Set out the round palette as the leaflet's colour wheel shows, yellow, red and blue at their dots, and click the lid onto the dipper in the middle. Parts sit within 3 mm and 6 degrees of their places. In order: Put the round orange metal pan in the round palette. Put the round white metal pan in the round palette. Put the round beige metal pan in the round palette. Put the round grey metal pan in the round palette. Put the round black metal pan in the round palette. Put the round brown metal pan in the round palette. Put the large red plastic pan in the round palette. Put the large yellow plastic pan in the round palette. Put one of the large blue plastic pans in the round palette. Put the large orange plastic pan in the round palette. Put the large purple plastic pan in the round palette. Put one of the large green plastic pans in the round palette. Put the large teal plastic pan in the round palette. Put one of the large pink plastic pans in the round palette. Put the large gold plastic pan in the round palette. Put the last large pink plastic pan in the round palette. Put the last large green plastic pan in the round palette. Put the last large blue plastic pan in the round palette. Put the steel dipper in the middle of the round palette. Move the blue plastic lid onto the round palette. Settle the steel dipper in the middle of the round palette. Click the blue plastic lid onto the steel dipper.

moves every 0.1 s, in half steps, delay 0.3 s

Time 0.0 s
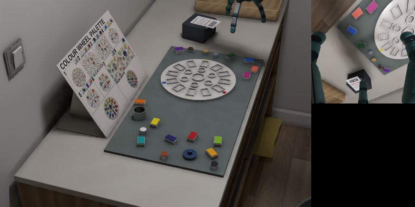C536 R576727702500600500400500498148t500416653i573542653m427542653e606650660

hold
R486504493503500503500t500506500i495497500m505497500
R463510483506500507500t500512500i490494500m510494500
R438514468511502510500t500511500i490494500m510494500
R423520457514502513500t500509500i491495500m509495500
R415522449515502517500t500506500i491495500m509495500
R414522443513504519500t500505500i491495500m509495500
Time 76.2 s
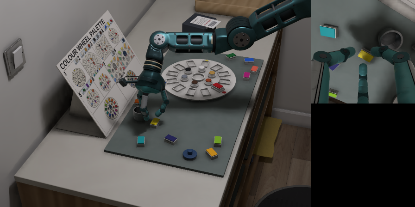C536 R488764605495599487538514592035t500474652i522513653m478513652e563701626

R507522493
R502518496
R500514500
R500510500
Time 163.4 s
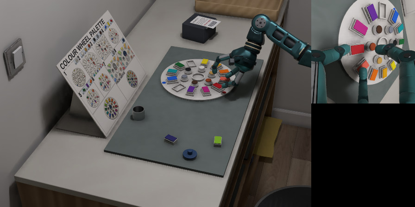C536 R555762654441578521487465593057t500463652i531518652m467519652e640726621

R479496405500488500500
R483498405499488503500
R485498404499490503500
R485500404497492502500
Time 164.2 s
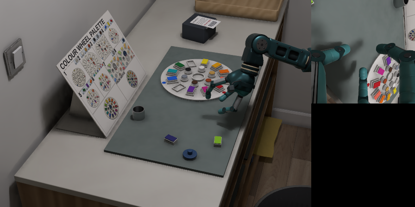C536 R546760612439578515473462588059t500463652i533519653m467519652e640726624

R481506409492502503500
R484506424492502503500
R489506442494502502500
R494504470
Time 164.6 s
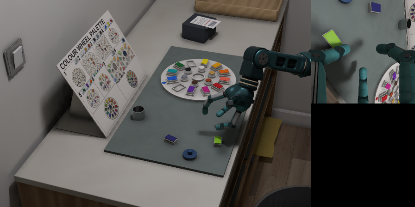C536 R542761591438577511472464589059t500463652i533519653m467519652e633726623

R499500491
R500500500
hold
R501502502
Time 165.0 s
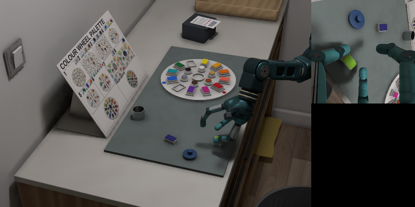C536 R540762578437577510475467591059t500463652i533519653m467519652e628725619

R505512507498500501500
R508520512498502501500
R511524512
R508524509
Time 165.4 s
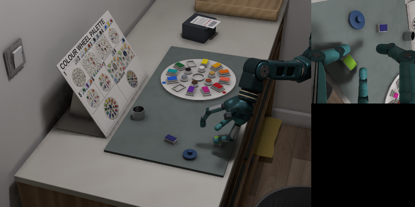C536 R540762578437577510474468591059t500463652i533519653m467519652e628725620

R505524507
R502520503498502501500
R500514500
R500510500500500500500
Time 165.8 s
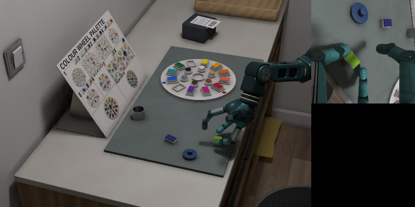C536 R541767580437577510475468591059t500463652i533519653m467519652e631726621

hold
hold
hold
R499500498t500505500i495497500m505497500
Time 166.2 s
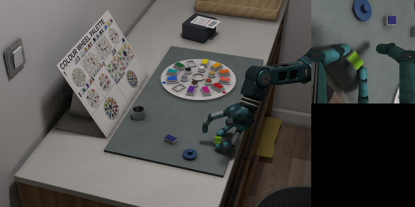C536 R542771580436577510476469592059t500463652i533519653m467519652e632726622

Rt500510500m509495500
Rt500505500i495497500m509495500
Rt500505500i495497500m504497500
R501500502t500501500i499499500m501500500
Rt500505498i495497498m504498498
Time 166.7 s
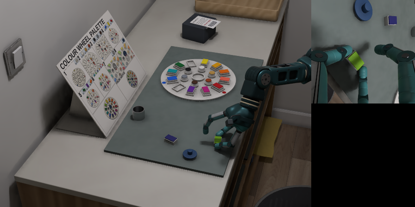C536 R542771580436577510476468592047t500469652i529517653m472516653e632726622

Rt500508497i492495496m509495496
Rt500509497i490494496m511493496
Rm511494496
R500496500t500509498
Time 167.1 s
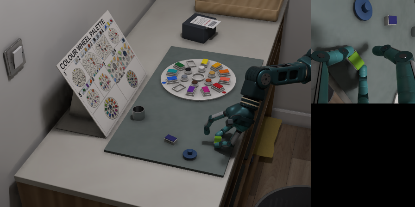C536 R542771580436577510476468592042t500471652i525514652m474515652e632726622

R499480506
R497462514503498501500t500509497
R495460542508494502500
R489464573514490503500
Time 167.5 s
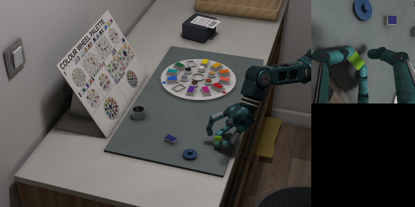C536 R542770580436577510476468592034t500471652i516509649m475514652e632726622

R490472592517490503500
R489476597517490500500
R487478598517490500500
R487480598514490500500
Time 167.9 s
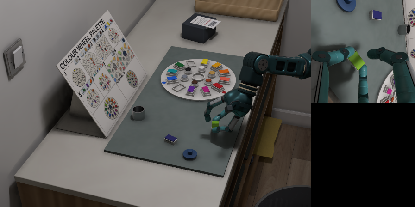C536 R540762592435575511472462588034t500472652i516509649m475514652e633726623

R487484598513490498500
R486486599512492499500
R487488601512492499500
R488490603509492499500
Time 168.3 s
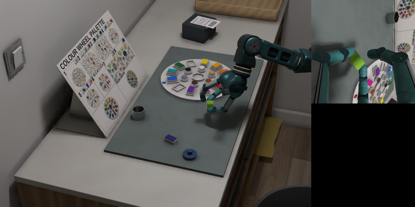C536 R538758611433573514465453581034t500472652i516509649m475514652e633726624

R488494603506492498500
R487498601506492498500
R487500601504492499500
R487502601501492502500
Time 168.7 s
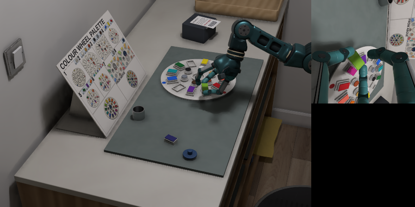C536 R535755635433573514459448575034t500472652i516509649m475514652e628726626

R487506601499492503500
R488508603498492504500
R488510600496492505500
R488514600493492505500
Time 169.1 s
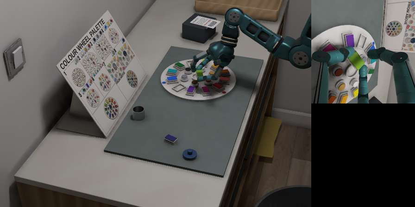C536 R532755657431572510454446571034t500472652i516509649m475514652e619724632

R488518600489492502500
R490518599486492500500
R492520591486494500500
R493520578487498502500
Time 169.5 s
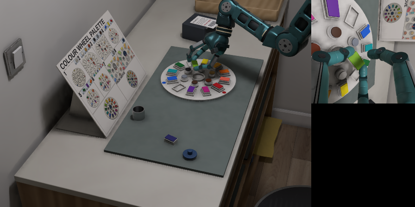C536 R529758679428570501451448570034t500472652i516509649m475514652e611720645

R496516558487500502500
R500512539491502501500
R501506519
R501502504
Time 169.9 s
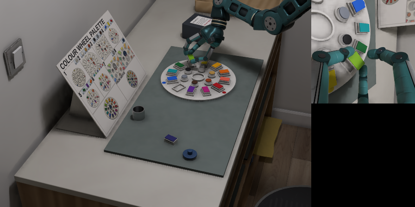C536 R527762698427568491449455573034t500472652i516509649m475514652e602709663

R500500500
hold
hold
R502504499
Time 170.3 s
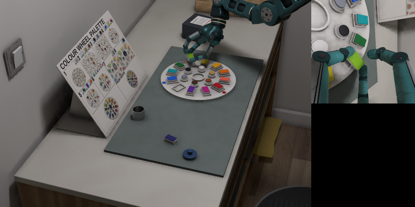C536 R527763701427567489450457575034t500472652i516509649m475514652e600703670

R503508498
R503512498502500499500
R502516499
R501516497
R500512500
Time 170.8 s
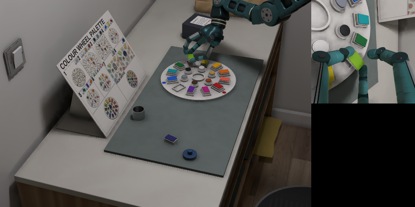C536 R527764701427568489449457575034t500472652i516509649m475514652e600703670

R503508498
R505502497499500498500
R503502498497500492500
R496504501494500485500
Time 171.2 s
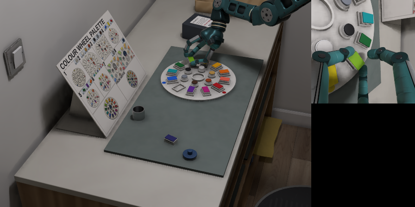C536 R528767701427568490449457575034t500472652i516509649m475514652e600703670

R492506503492500481500
R494506502493500483500
R497504502496500491500
R500502500
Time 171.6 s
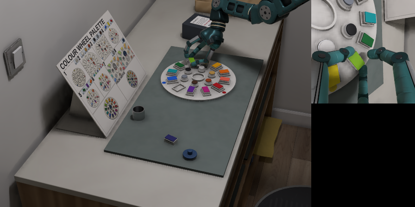C536 R528768701431572488447461575034t500472652i516509649m475515652e598700671

R502502499499500498500
hold
hold
Rt500507498m507496498
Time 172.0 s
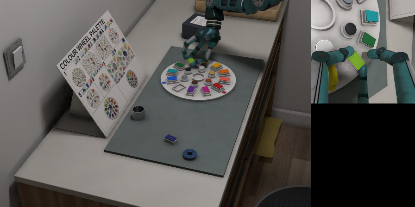C536 R527769701437576486444468577034t500471652i516509649m476514652e592692677

Rt500502499m502499499
Rt500499500m499500500
Rt500499500i501501500m499501500
R499500498t500499499i502501500m498501500
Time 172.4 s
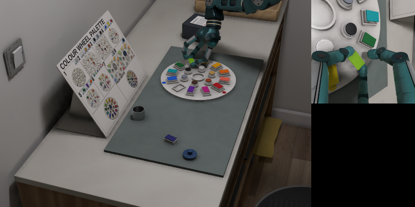C536 R527769701437577486444468577034t500471652i516509649m476514651e592691677

R499496498t500498500i503502501m497502501
R500486500t500495500i508505501m494504501
R499476496t500493500i512507502m492505501
R494470473502492503500t500495500i512507503m495503501
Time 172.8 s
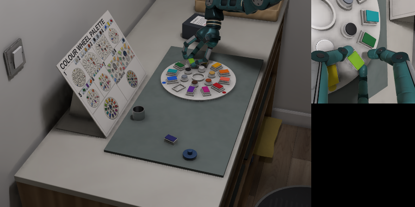C536 R527769701437577486444468577036t500469653i516510649m475514651e592691677

R487470446507486507500t500498500
R484476424512484511500i505503502
R480482407516482516500
R478484401514482517500
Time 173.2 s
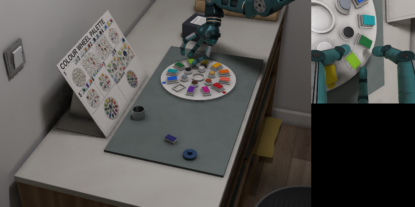C536 R526764699437576485443468575054t500462652i527516651m468519652e594697672

R481486401513484515500
R484488402509484513500
R484490402504484509500
R483490400502484506500
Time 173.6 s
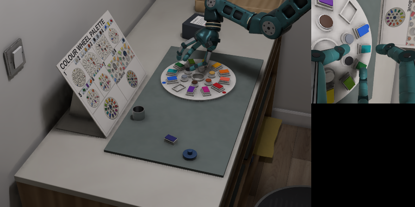C536 R522760680432572484438455564058t500462652i532518653m467519653e600711656

R481492401501482504500
R483496400499482503500
R482498403497482499500
R482498403496480498500
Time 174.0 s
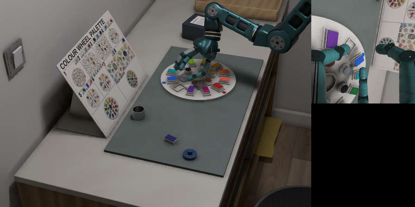C536 R519757658429568480434447554058t500462652i532518653m467519653e603717644

R482498403495480496500
R484502402495480493500
R484504402497480492500
R481504401495482489500
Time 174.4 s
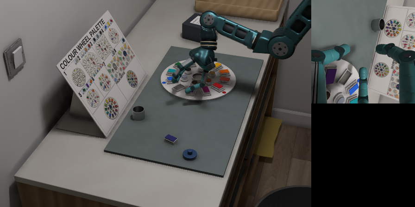C536 R515756637433567470427447544058t500462652i532518653m467519653e602718638

R481506401495482486500
R484508402497482485500
R484510402496484483500
R485510404495488486500
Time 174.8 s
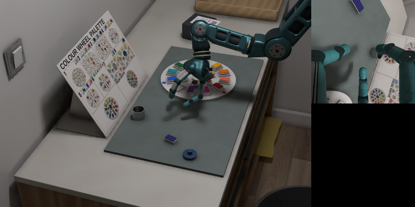C536 R512757615442570459419454535058t500462652i532518653m467519653e595715632

R486512408498492489500
R489512423500494493500
R491510441499496496500
R495506467
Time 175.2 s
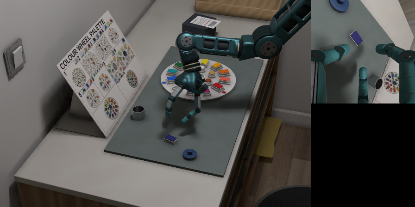C536 R508759593456575451410464526058t500462652i532518653m467519653e584709625

hold
hold
hold
hold
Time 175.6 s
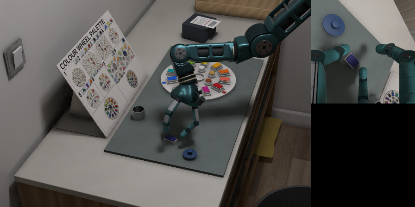C536 R507762580460576449408468524058t500462652i532518653m467519653e579704619

hold
R496510505
R490522510502498499500
R486526512
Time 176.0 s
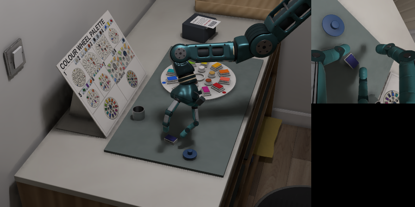C536 R507762579460576449408468524058t500462652i532518653m467519653e579704619

R488524511500498500500
R495522506
R499520503
R500516500
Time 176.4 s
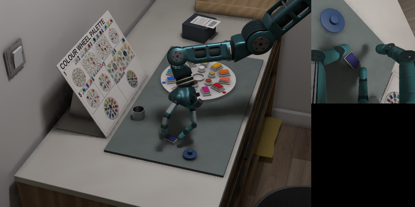C536 R505765581461577449408468523058t500462652i532518653m467519653e575701619

R500510500
R500504500
hold
hold
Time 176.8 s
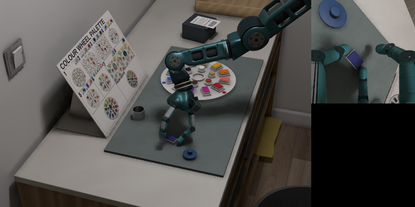C536 R504770582461577449408468522058t500462652i532518653m467519653e572698620

R498500501t500503500i497498500m503498500
Rt500508500i495497500m508496500
Rt500510500m505497500
R502500499t500505500i495497500m505497500
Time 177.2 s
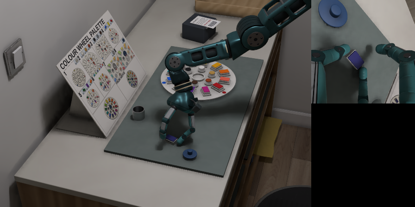C536 R504771582461577449408468522058t500462652i532518653m467519653e572697619

Rt500504500i495497500m504498500
Rt500502499i496498499m505497498
Rt500506498i493496497m509495497
Rt500508497i491495496m512493495
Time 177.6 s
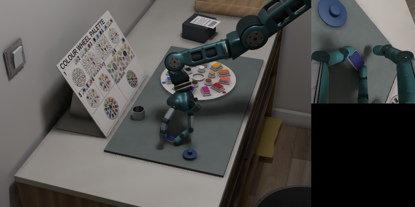C536 R504771582461577449408468522044t500471653i526515653m473516653e572697619

Rm510494496
R500498500t500510497i494497498m511493496
R500486500
R500474507502502499500
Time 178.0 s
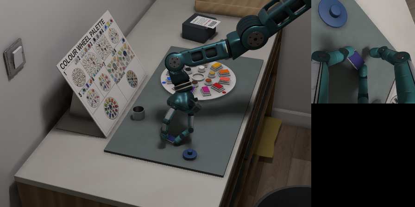C536 R504771582461577449408468522035t500471652i518510650m476514652e572697619

R503474529504514502500
R508484555508526504500t500508497i501501500m510494496
R514490573511538505500t500507498i503501501m509494497
R515494582509548503500t500506498i503502501m508495497
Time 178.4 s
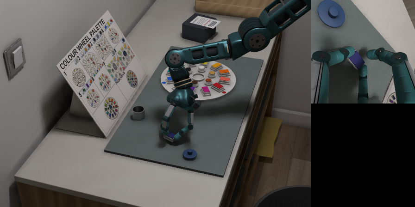C536 R504767583460577451408468524032t500472652i514508648m475514652e573699620

R515496582508552502500
R511496580507552500500m508495497
R510498578504552499500t500508497i499500500m509494497
R510498575502552499500m509494497
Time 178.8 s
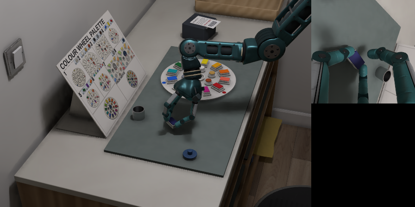C536 R506765600446579471420463548034t500472652i516509649m475514652e588711624

R512498574500552500500m509494496
R509496574497552499500m510493496
R510496571496552498500
R509496569494550499500m509494497
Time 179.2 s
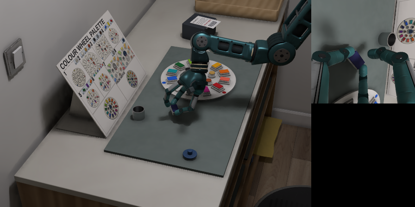C536 R508764617440580496444462574034t500472652i516509649m475514653e598717627

R509498569494550499500
R509498569493552500500
R509496569491552501500
R509498569491550501500
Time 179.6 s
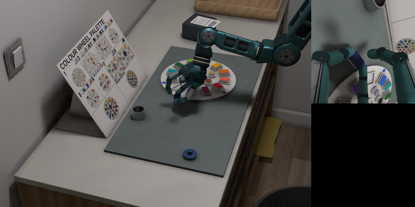C536 R511763634443581516476466591034t500472652i516509649m475514652e603719629

R506496566489550502500
R507496563489548502500t500507498m509493497
R506496554489540502500m509493497
R504498541492530503500i501500501m509494497
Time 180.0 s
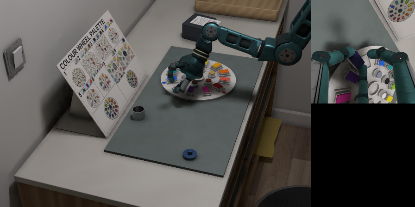C536 R512763648451582529509471595034t500472652i516509649m475514653e605720632

R503500522497518502500t500507498m508494497
Rt500506498i502501501m507494497
Ri502501500m506495497
Rt500505499i503502501m505495498
